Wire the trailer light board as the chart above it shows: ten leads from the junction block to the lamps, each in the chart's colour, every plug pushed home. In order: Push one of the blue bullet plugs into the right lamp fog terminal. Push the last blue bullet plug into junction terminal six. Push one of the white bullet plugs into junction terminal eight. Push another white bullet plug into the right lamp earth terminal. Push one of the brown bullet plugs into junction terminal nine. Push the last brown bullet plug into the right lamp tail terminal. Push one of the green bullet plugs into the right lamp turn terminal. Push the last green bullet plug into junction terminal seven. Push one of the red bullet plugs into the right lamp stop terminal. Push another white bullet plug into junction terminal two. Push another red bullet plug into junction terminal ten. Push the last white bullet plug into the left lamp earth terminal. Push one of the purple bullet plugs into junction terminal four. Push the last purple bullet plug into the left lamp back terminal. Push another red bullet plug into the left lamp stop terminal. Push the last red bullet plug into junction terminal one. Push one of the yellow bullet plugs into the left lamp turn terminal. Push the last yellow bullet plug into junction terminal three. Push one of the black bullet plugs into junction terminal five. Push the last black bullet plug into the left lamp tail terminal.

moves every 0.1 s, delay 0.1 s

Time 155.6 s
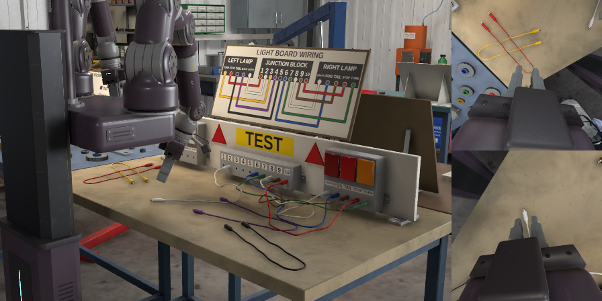C511 R450609677460591497495501600021e467496643 L410563743514599499496500400021e396451700

hold
hold
R500510497500499500500
R500521495500498500500
R500527495
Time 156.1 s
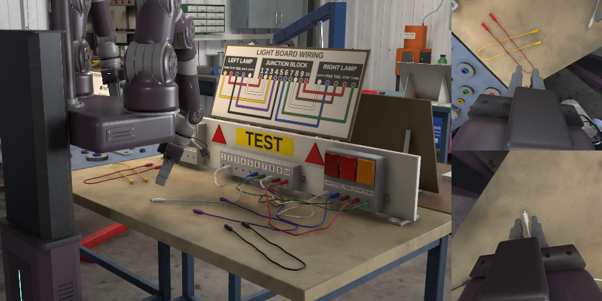C511 R449614676460591496492501600021e467501645 L410563742514599499496500400021e396451700

R500527496501499500500
R500521497
R500514498
R500508499
R500504499
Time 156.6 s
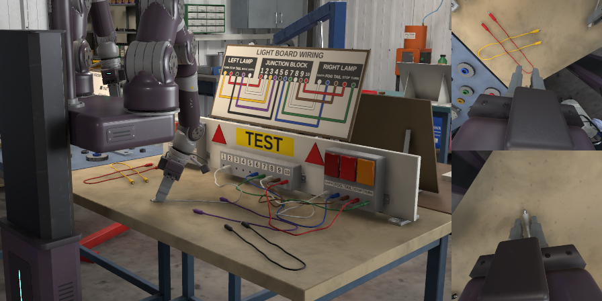C511 R449624676459591496491500600021e467510647 L410563742514599499496500400021e396451700

R500502499
hold
R500502499500500500479
hold
hold
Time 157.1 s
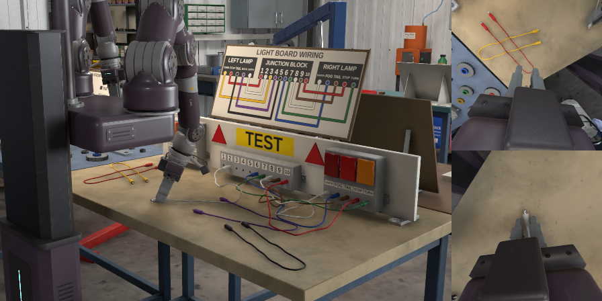C511 R450624676459591496492501600011e468510647 L410563742514599499496500400021e396451701

hold
hold
hold
R500487499
R500473499
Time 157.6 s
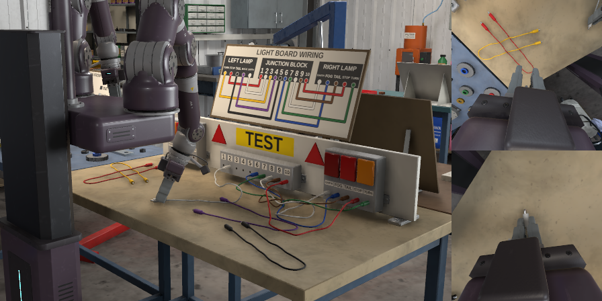C511 R450624675459591496492501600011e468510647 L410563742514599499496500400021e396451700

R500464499
R499463498
R499463498
R500466498
R500478499
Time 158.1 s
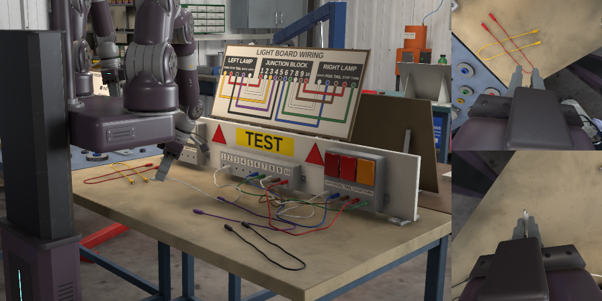C511 R450606676460592497492499600011e466495642 L410563742514599499496500400021e396451700

hold
hold
hold
R500499498
hold
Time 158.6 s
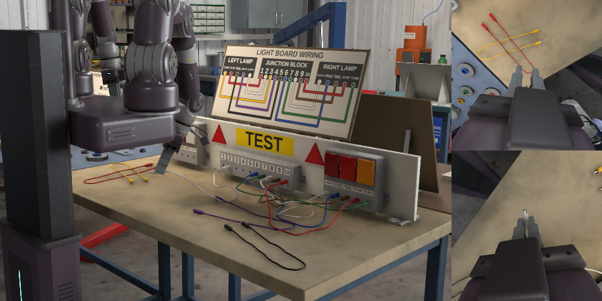C511 R450602676459591496491500600011e466491641 L410563742514599499496500400021e396451700

R500499497
R500499497
hold
hold
B500501500
B503508500
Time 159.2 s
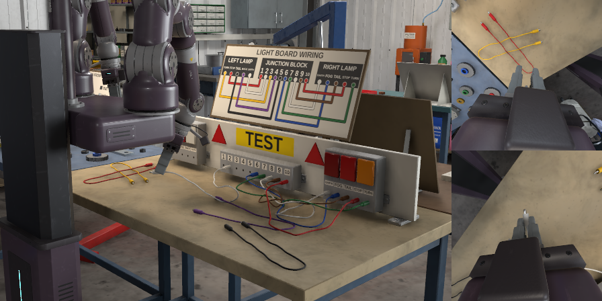C511 R450602675459591496492500600011e466491641 L410563742514599499496500400021e396451700

R500499499 B508521500
B513536500
B516547500
B519553500
B519553500
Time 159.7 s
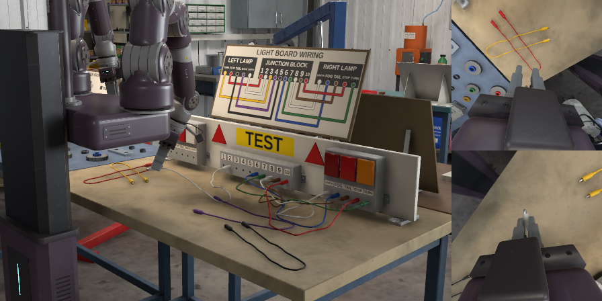C511 R444602688459591497492500600011e460491654 L405563754514599500496500400021e391451714

B517548501
B513538501
B509525500
B504511500
hold
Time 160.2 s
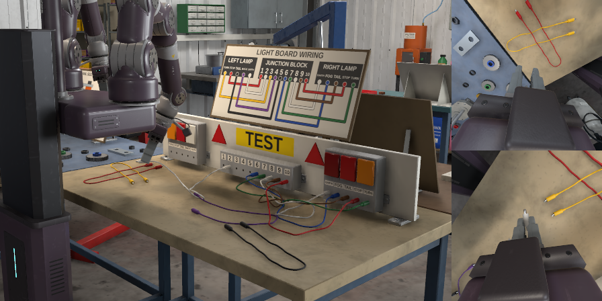C511 R434602711460591496491501600011e451491675 L395564778514599499496499400021e381451735

hold
R500499499501500500500
hold
hold
hold
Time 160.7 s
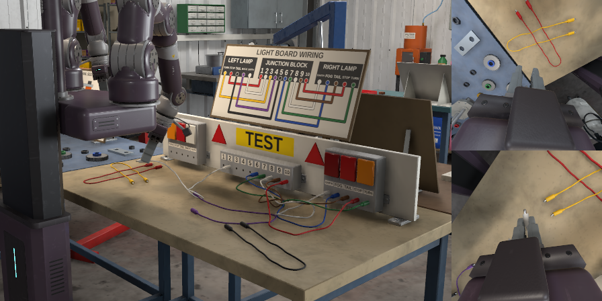C511 R434602710459591497491500600011e451491676 L395563777514599499496500400021e381451736

hold
hold
hold
hold
R504499508500508495500
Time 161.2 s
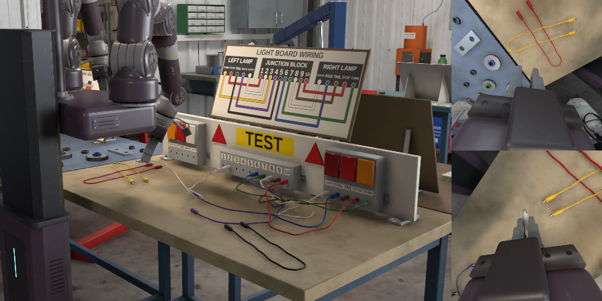C511 R434602711459591497491500600011e451491676 L395563778514599499496500400021e381451736

R508498516500516490500
R510498520499522485500
R510498519498524483500
R509498518497524484500
R508498518496523486500
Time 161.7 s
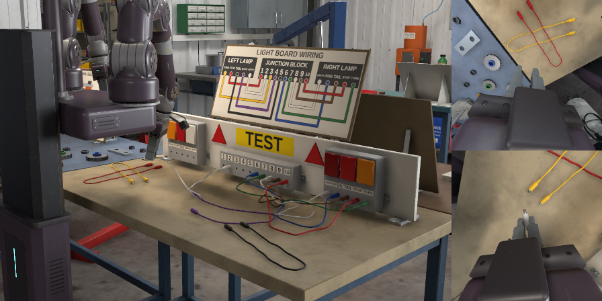C511 R438602719478597504520501598011e447487679 L395563778514599499496500400021e381451736

R509499519495525488500
R511499520495530490500
R513499523496537493500
R514499527498543497500
R515499529500547499500
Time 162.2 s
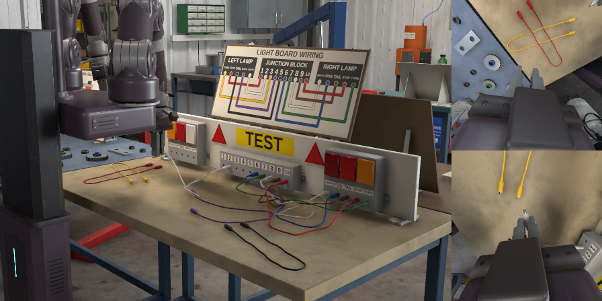C511 R444602732500600500573500569011e444490690 L395563778514599499496500400021e381451736

R515500529501548500500
R515502529501547500500
R514503529503546500500
R515505529509545499500
R515506529514542497500
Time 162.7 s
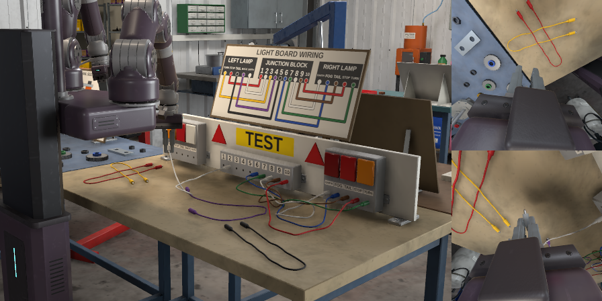C511 R452603746500600500600500498011e447497696 L395563778514599499496500400021e381451736

R513507525517535494500
R512508522518529491500e491515496 Le500500502
R511511520517525490500
R511513518514522491500
R510514514510516493500
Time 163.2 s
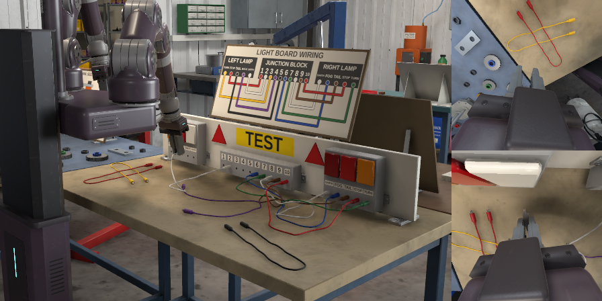C511 R459608761521595524577499436011e444509696 L395563778514599499496500400021e381451736

R510514510506510495500
R506509505503505497500
hold
hold
hold
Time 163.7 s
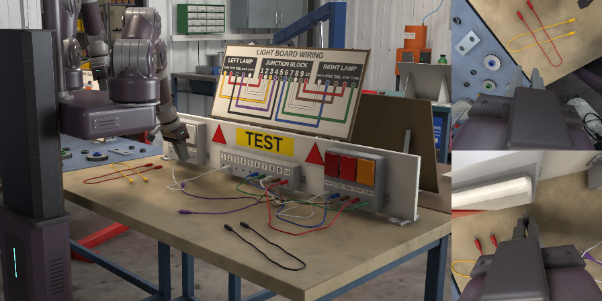C511 R463614765530591527567500426011e444516696 L395563778514599499496500400021e381451736

hold
R500499499
hold
hold
hold
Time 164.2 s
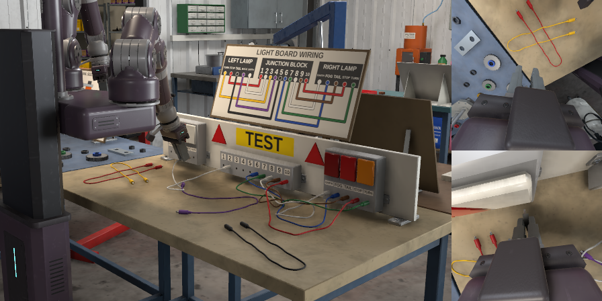C511 R463613765530591527568500426011e444516696 L395563778514599499496500400021e381451736

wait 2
R504498502
R508498504
R508498505
R506498505
R506499505
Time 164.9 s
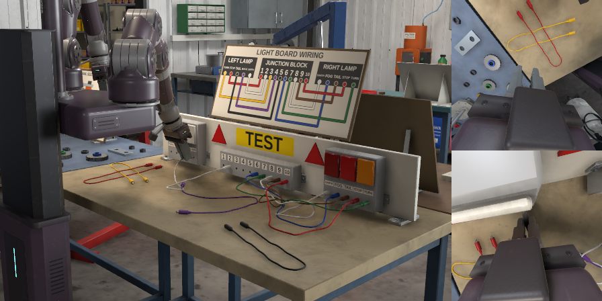C511 R465613767530591527568500426011e445516697 L395563778514599499496500400021e381451736

R508497506
R510496507
R511495509
R511497509
R510501507
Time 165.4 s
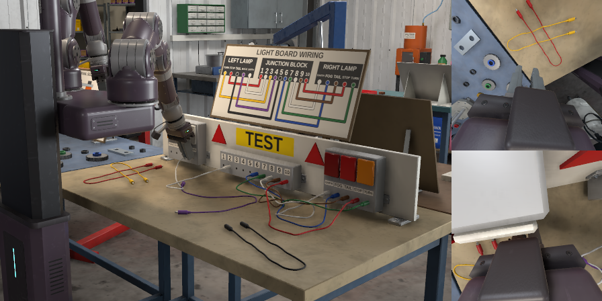C511 R467613769529592526568499427011e447518699 L394563777514599499496500400021e381451736

R509502506
R508501505
R504499502
R500497499
R500497498
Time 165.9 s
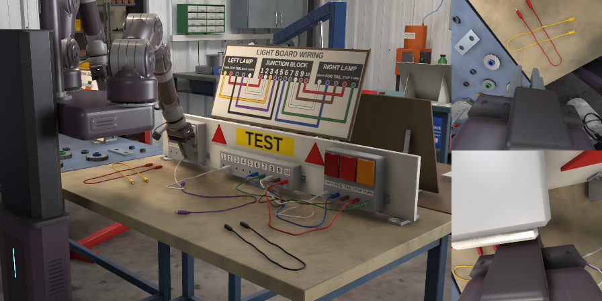C511 R467614769529592527568500427011e447519699 L394563777514599499496500400021e381451736

hold
hold
hold
R500497498500500500510
hold
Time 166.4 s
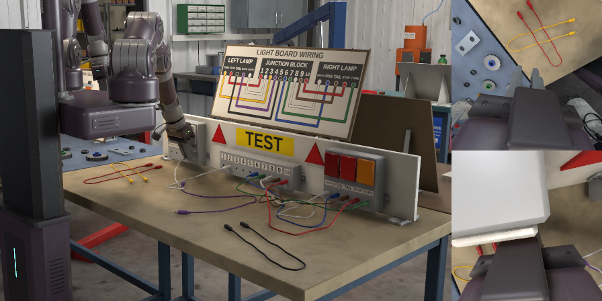C511 R467614769530592527568500427011e446518698 L395563778514599499496500400021e381451736

hold
hold
R500497498
R498488494
R495479488499500501500
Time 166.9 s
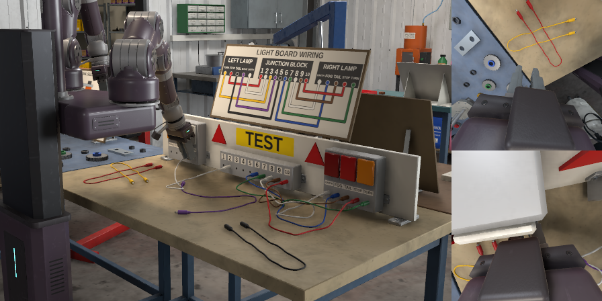C511 R467613769530592527568500427021e446517698 L395563778514599499496500400021e381451736

R494476479493500508500
R496480469485500515500
R498488458481498520500
R499495449480493521500
R500498443486482513500
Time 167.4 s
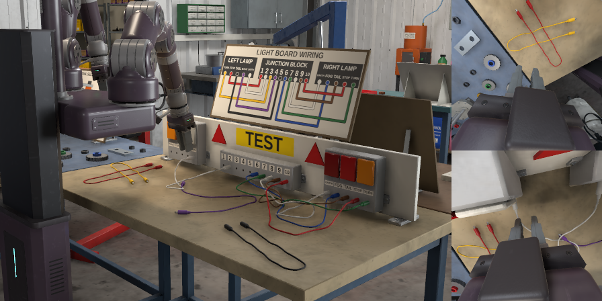C511 R465604756513599511569499427021e451503697 L394563778514599499496500400021e381451736

R500500440494471505500
R500502438500464500500
R500505442504463498500
R501510461504471498500
R502513481502481499500
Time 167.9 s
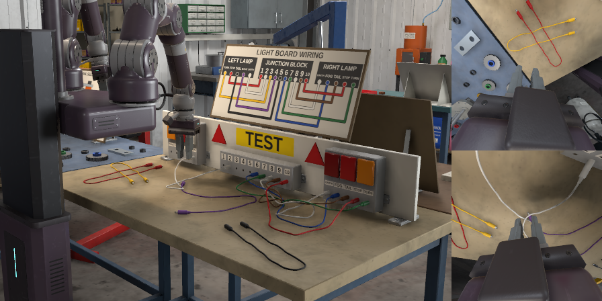C511 R465604727501600505595500470021e456490685 L394563778514599499496500400021e381451736

R501510493500491500500
R501503498500497500500
hold
hold
R496512490497498500496
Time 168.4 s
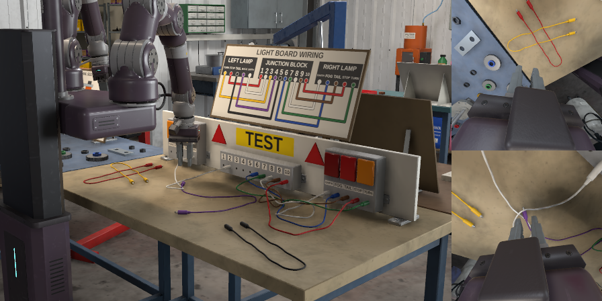C511 R466608723501600507599500488021e457491684 L395563778514599499496500400021e381451736

R494525484494496500500
R495528486495497500500
R498523492497498500500
R499518495
R499513497
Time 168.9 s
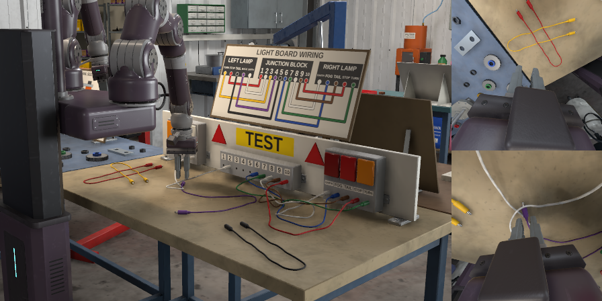C511 R464619718500600500600499492017e456499687 L395563778514599499496500400021e381451736

R499509498
R500506499
R500505499
R500504499
hold
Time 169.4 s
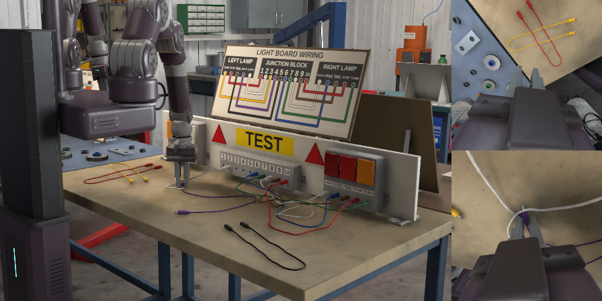C511 R464624717501600499600499492017e457504689 L395563778514599499496500400021e381451736

hold
hold
R500500499500500500483
hold
hold
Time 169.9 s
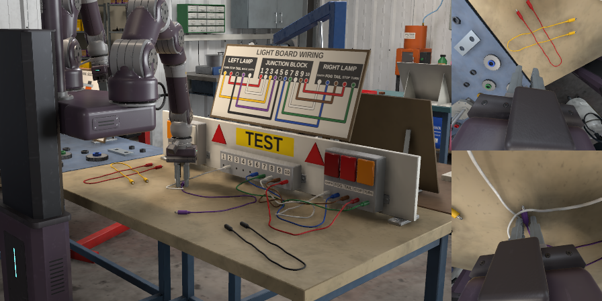C511 R464625717501600500600499492012e457504689 L395563778514599499496500400021e381451736

hold
hold
hold
R500498494e500498495
R499496489e499496492
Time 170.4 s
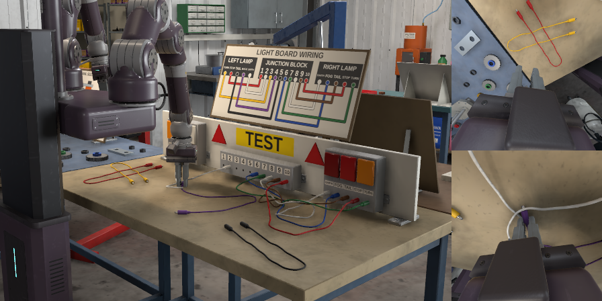C511 R464625717500600500600500492011e457504689 L395563778514599499496500400021e381451736

R498492487
R498489488
R499492492
hold
hold
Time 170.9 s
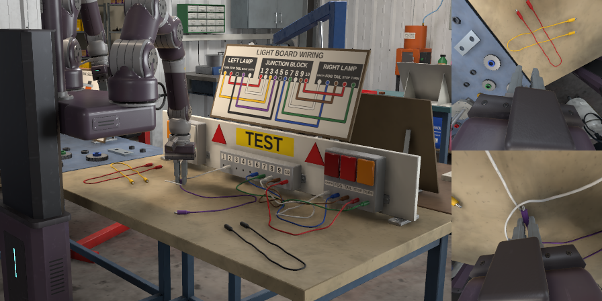C511 R463621712501600500600499492011e456500685 L395563778514599499496500400021e381451736

hold
hold
hold
hold
hold
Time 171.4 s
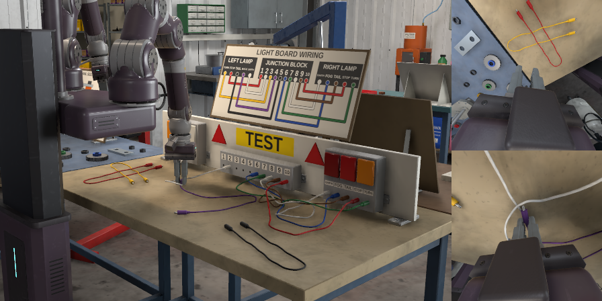C511 R463621713501600499600499492011e456500685 L395563778514599499496500400021e381451736

hold
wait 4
R501486499
R504472499500501501500
R514462499500506501500
R525460499500512500500
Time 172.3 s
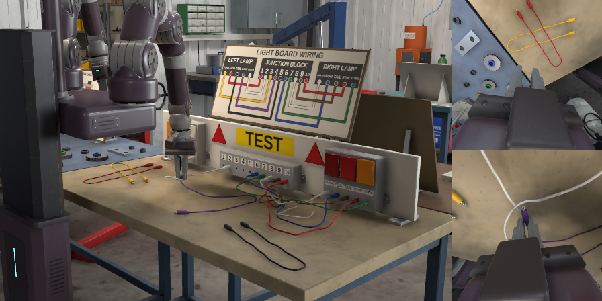C511 R464616713500600500600500492011e456495684 L395563778514599499496500400021e381451736

R538470499500520500500
R548483499499527500500
R553495500499531500500
R554504501501532499500
R551515503503529496500
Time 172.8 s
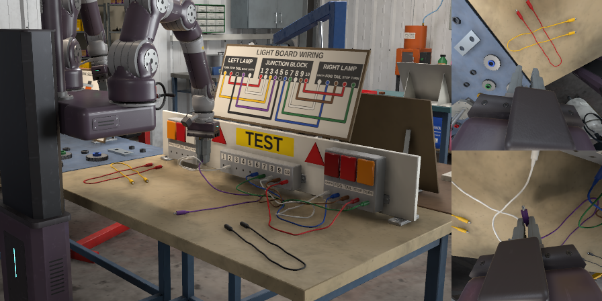C511 R484603713499600500589501455011e467488679 L395563778514599499496500400021e381451736

R545522505505523494500
R532522506504514495500
R519518506503507497500
R509510504
R503503501
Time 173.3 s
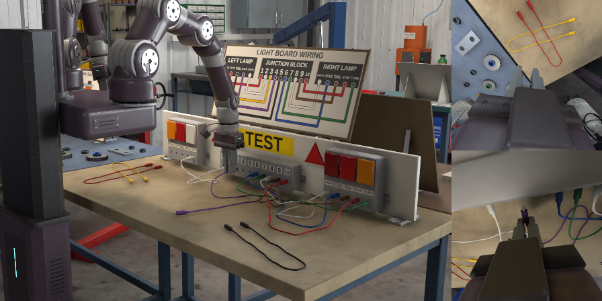C511 R504613716505600504568500427011e478499680 L395563778514599499496500400021e381451736

hold
hold
hold
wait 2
R500499500
hold
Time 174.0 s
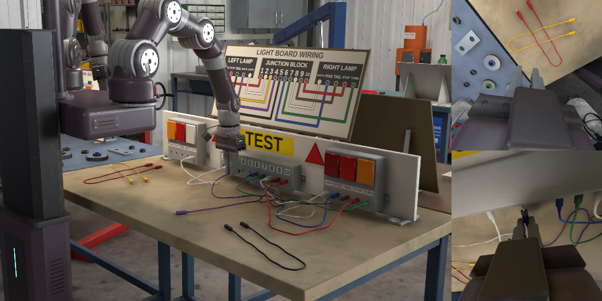C511 R505614717506600505568500427011e478500680 L395563778514599499496500400021e381451736

hold
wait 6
R503499502
R506499505
R507500505
R507500504
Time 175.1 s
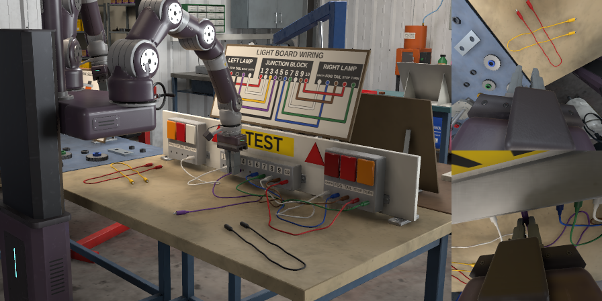C511 R506614719505600505568500427011e479501681 L395563778514599499496500400021e381451736

R507499505
R509498507
R511496509
R512495510
R511498509
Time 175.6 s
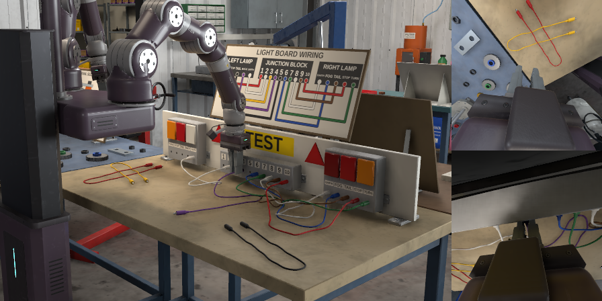C511 R508614720504600503568500427011e481504682 L394563777514599499496500400021e381451736

R509501508
R509502507
R508502506
R504501503
R500499499
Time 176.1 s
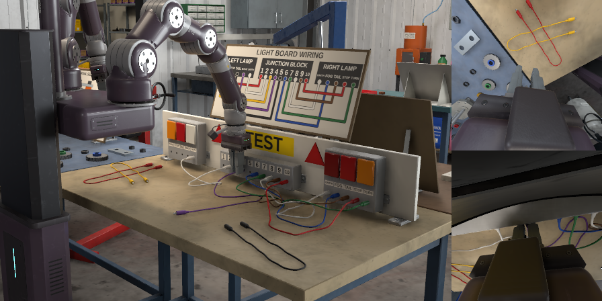C511 R509615721505600504568500427011e481505682 L394563777514599499496500400021e381451736

R500498499
R500498499
R500498499
hold
R500498499501501500510
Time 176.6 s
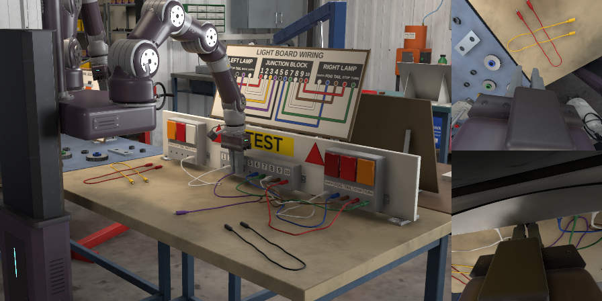C511 R509615721505600505568500427011e480503682 L395563778514599499496500400021e381451736

hold
hold
hold
R499498498
R494488492
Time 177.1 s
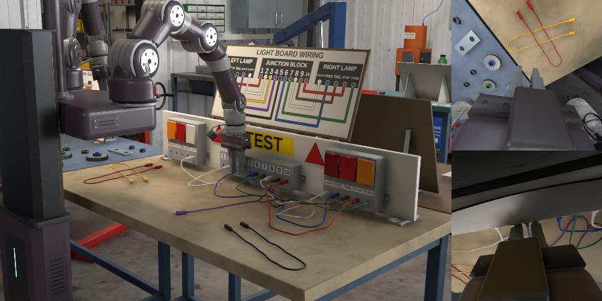C511 R509614721505600505567500426021e480503682 L395563778514599499496500400021e381451736

R488478484
R479473471500499499500
R471475459501500499500
R466481450502500498500
R465486446502499497500
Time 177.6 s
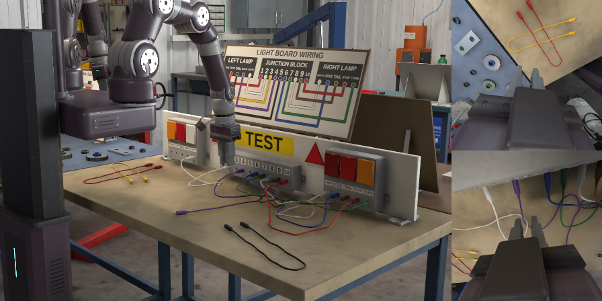C511 R499603707507599507567500426021e475489675 L395563778514599499496500400021e381451736

R466490446502497497500
R468492448503492497500
R471493449504478496500
R474493450505464496500e503482476 Le500500499
R477493456506456497500e518485482 Le500500498
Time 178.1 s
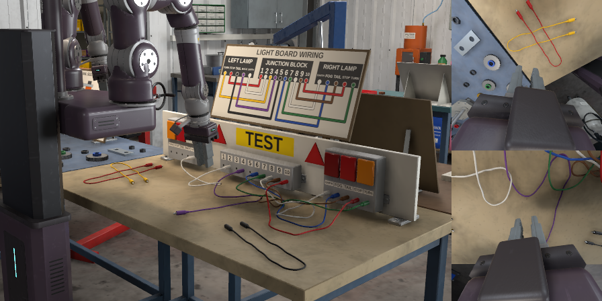C511 R481598678511598519587500450021e465474655 L394563778514599499496500400021e381451736

R481494463506454498500
R486495468505453500500
R489495471505452500500
R491495473505453501500
R493495475505453502500
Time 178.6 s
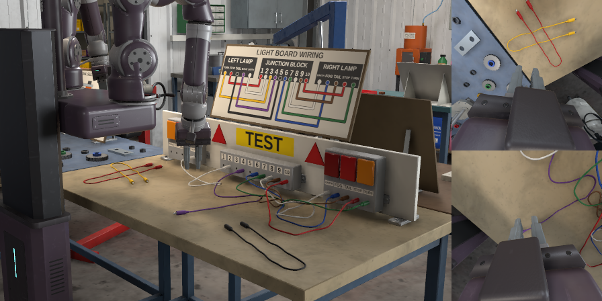C511 R474595663492595530597500525021e476471645 L395563778514599499496500400021e381451736

R494495477504452503500
R495496478503452503500
R496499480502452503500
R495502483501454503500
R494505488500464502500
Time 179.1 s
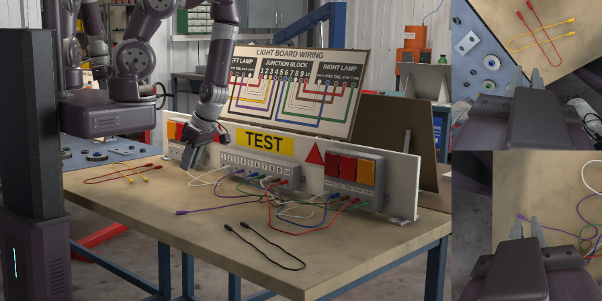C511 R471593651463592515536500593021e497471643 L395563778514599499496500400021e381451736

R493508493500477501500
R494506496500489500500
R497502498500496500500
hold
R500499499
